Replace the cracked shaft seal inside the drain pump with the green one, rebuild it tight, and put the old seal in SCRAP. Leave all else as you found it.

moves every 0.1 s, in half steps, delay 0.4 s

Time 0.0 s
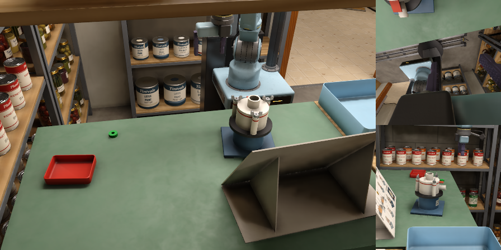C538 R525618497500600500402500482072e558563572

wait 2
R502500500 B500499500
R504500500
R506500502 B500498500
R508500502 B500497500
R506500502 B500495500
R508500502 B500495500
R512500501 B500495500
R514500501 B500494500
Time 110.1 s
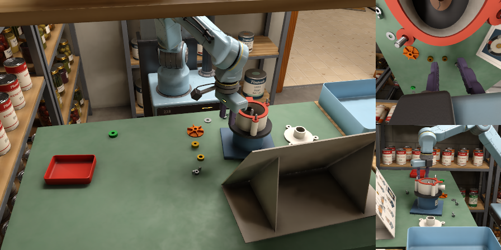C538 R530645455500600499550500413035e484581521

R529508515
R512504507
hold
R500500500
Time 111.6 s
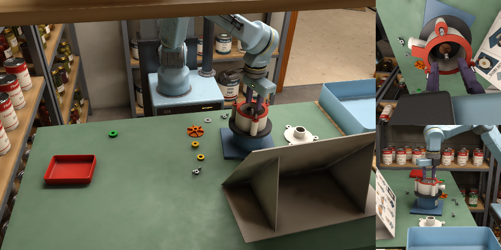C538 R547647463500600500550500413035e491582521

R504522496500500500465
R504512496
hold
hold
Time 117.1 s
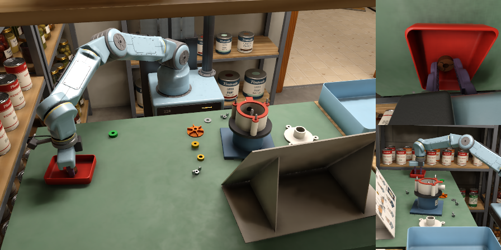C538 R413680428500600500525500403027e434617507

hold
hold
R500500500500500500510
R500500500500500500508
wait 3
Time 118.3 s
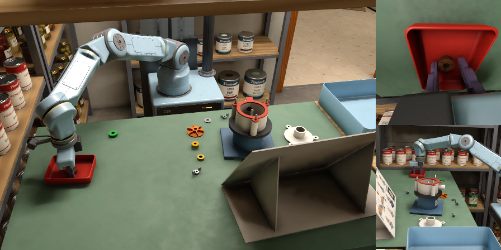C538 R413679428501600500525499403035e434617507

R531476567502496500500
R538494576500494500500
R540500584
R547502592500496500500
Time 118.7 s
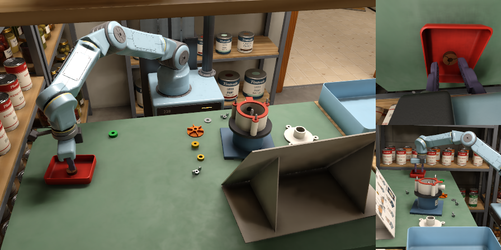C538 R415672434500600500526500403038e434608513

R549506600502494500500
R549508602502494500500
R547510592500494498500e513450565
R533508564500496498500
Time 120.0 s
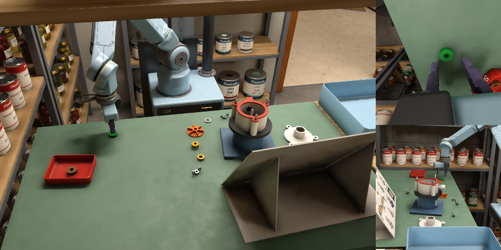C538 R435673473500600500533500406041e439579543

R500526504
R502528500
R504524498
R502518496
R502512496500500500460
R502506496
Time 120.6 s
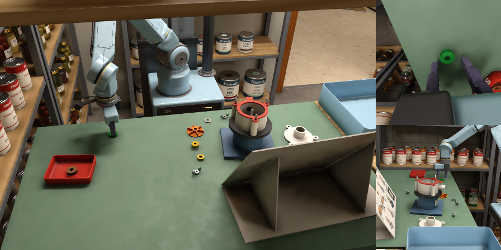C538 R435678474500600500534500406041e438580541

R502500496
hold
hold
hold
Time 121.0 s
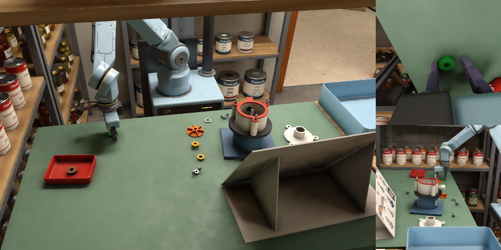C538 R435681473501600500534500406037e437582539

R504480500
R516460499
R548450496500498502500
R582452492500496500500
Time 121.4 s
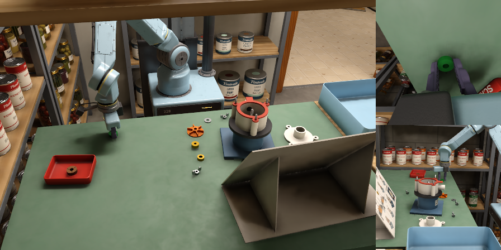C538 R435680472500600500534500406027e437582539

R604452489500494500500
R610454490500494500500
R614456488500494500500
R612456490500496500500
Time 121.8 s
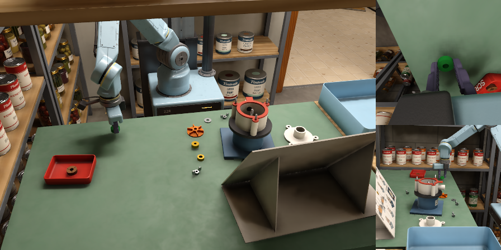C538 R443672472500600500535500406027e444577541

R612456490500496500500
R616454488500494500500
R614454488500494500500e537498484
R612456488500494500500e535502482
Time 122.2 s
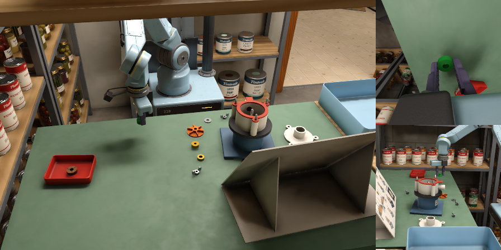C538 R467662469500600500539500408027e456572541

R612456488500494498500
R614456488500494498500
R614456490500496500500
R616458488500496500500
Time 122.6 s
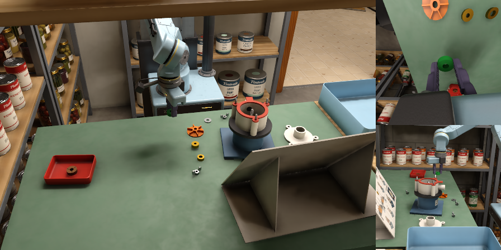C538 R492652467500600500543500410027e465571538

R616466488500494500500
R614474488500494500500
R608488491500494500500
R594504491
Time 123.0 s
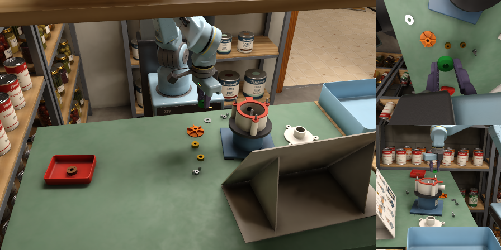C538 R517642465500600500546500411027e476573532

R564512495500498500500
R534512496
R512506499
R504502500
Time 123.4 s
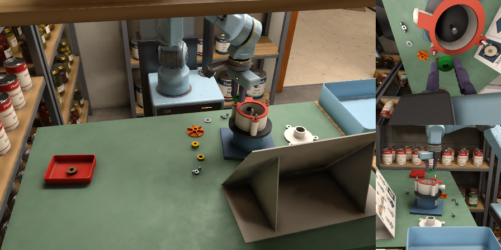C538 R541638463500600500550500414027e489579523

hold
hold
hold
hold
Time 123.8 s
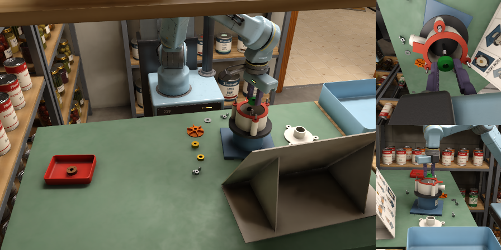C538 R548640462500600500551500414027e492581521

hold
R498512498
R498526498
R500530498
R500524500
R500522500
R500524500498498498500
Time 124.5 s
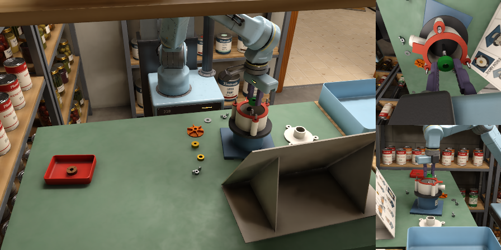C538 R548642462500600500551500414027e492581521

R500528500
R500532502500500500500e493510486
R500540500
R500540500
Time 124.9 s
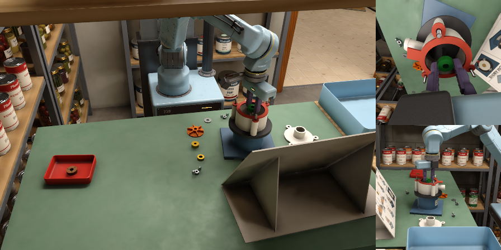C538 R547647462500600500551500414027e491582519

R500530500
R500520500
R500512500
hold
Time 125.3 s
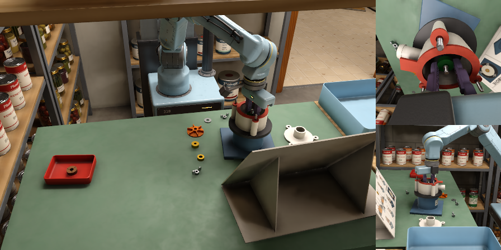C538 R548656462500600500551500414027e490584517

hold
R500502500500500500510
R500502500500500500508
hold
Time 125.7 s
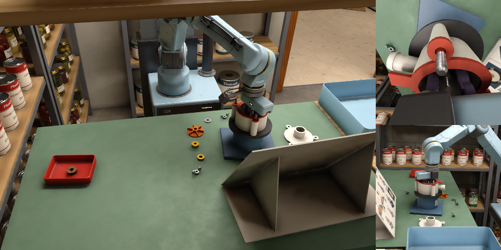C538 R548659462500600500551500414027e490585516

hold
hold
hold
R498482502
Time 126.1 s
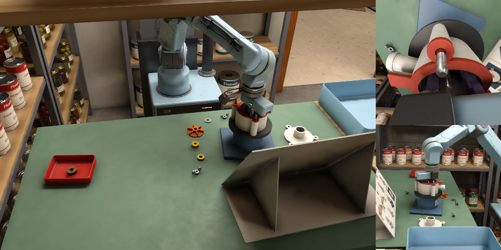C538 R548659462500600500551500414035e490585516

R496460504
R494432502
R490418499
R473428489
R455454478
R440488471
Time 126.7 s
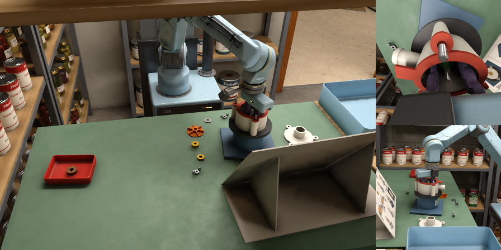C538 R547653463500600500551500414035e490582519

R434518469
R428554466
R424582464500502500500e455524472
R424594464e452532466
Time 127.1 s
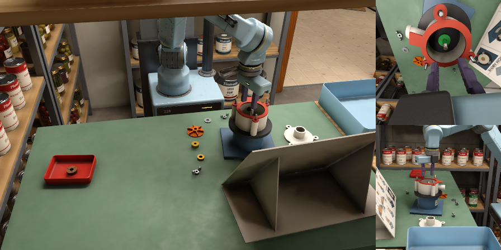C538 R540640459500600500551499414035e486580522

R424594466
R432588469500500500500
R438578471
R459554480
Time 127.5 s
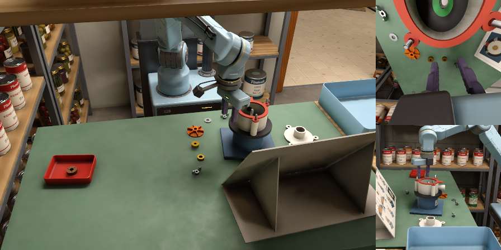C538 R524653452500600500551500414035e477585516

R475532489
R490512495
hold
R500500500
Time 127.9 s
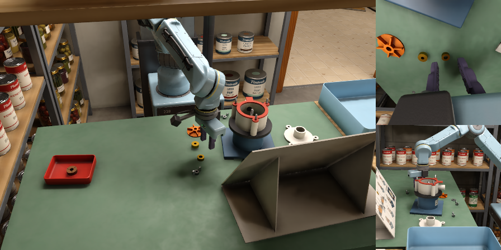C538 R510671445500600500550500414035e470591511

hold
hold
hold
hold
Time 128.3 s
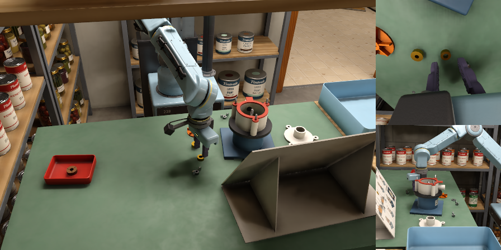C538 R508674444500600500550499414035e469592510

R500514500
R502526500
R502530498
R504526498
R504518496500502500500
R504510494500502500465
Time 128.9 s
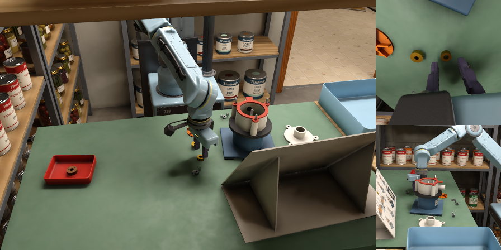C538 R508677444500600500550500414035e469593509

R502504494
hold
hold
hold
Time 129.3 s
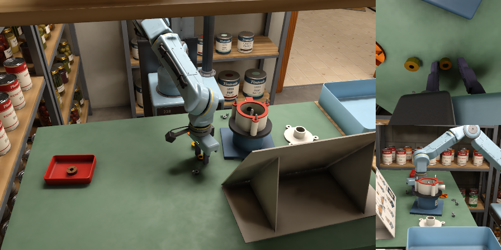C538 R509681443500600500550500413034e470596507

hold
R504476502
R510448503
R531420514
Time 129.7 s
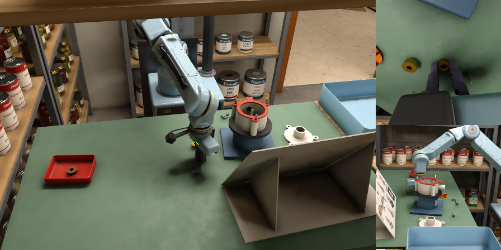C538 R509681443500600500550500413020e470596507

R553402523e528462531
R566394531500498502500
R570396533
R582406538
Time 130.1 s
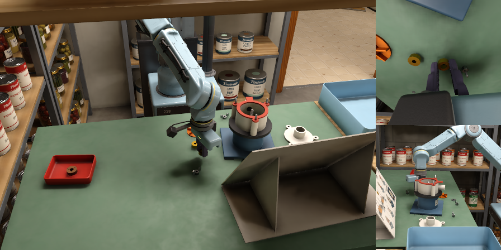C538 R512671444500600500549499413019e472591510

R590422541
R594448543
R590472541
R568488531500498498500
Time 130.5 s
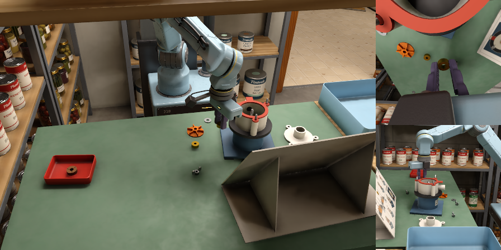C538 R528648452500600499550500414019e481583518

R539496518
R514500507
hold
R500500500
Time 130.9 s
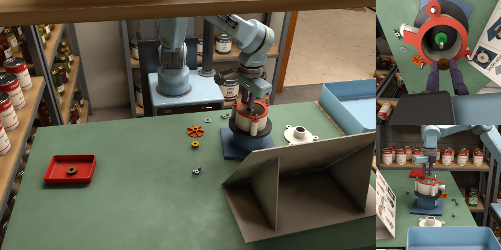C538 R546641460500600500551500414019e491581521

hold
hold
hold
hold
R500512500
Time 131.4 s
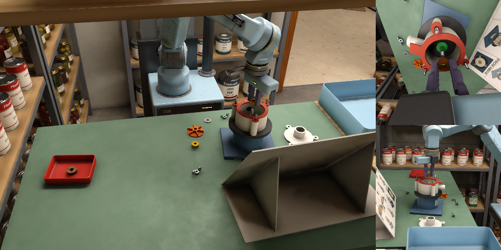C538 R548640461500600500551499414019e492581521

R500524500
R500526498502500502500
R500522500
R500522500500500500500
R500520500e492506492
R500522500
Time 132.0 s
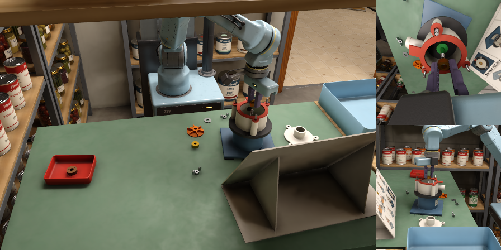C538 R548644461500600500551500414019e492582520

R500524500
R500528500
R500532500
R500528500
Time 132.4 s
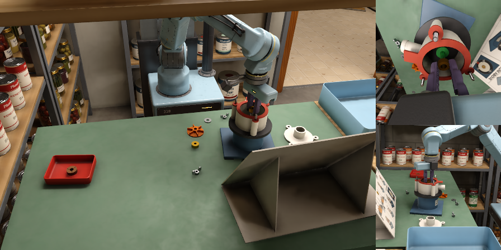C538 R548648461500600500551500414019e491584518

R500516500
R500508500
hold
hold
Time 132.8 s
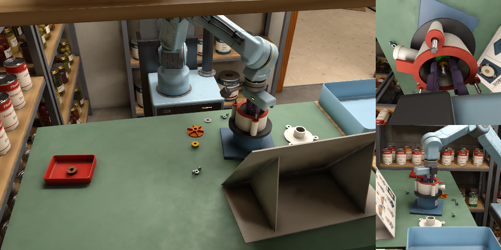C538 R548655461500600500551501414019e491585516

R500502500500500500510
R500502500500500500509
hold
hold
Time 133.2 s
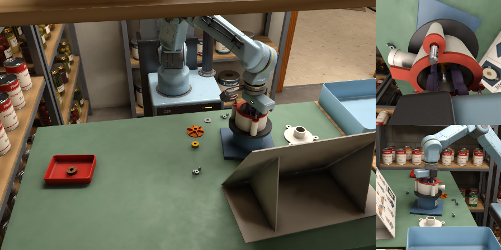C538 R548656461500600500551500414019e491585516

hold
hold
R498482504
R496462506
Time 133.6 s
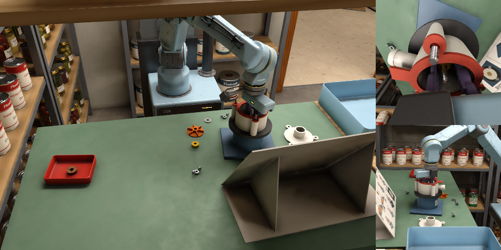C538 R548656461500600500551500414028e491585516

R496438506
R492428504500498500500
R471438512500496500500
R443458521500492500520
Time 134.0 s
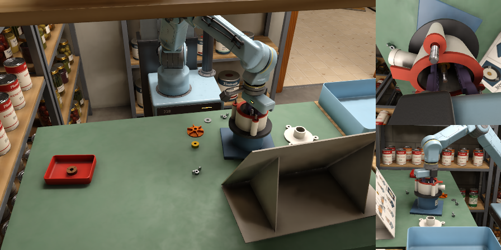C538 R548654462500600500551500414028e491584518

R412488532502490500500
R392516540502488500500e431464558
R390544542500486500500e433472551
R400568537500486500500
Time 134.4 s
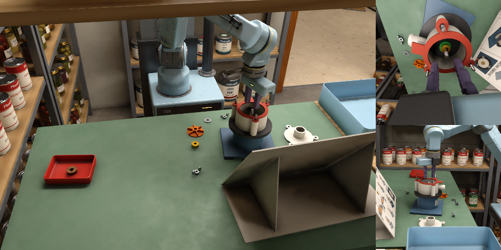C538 R543640464500600500553500415028e487578525

R414584532502486500500
R421596530502488500500
R435596525500488500500
R449588519500488500500
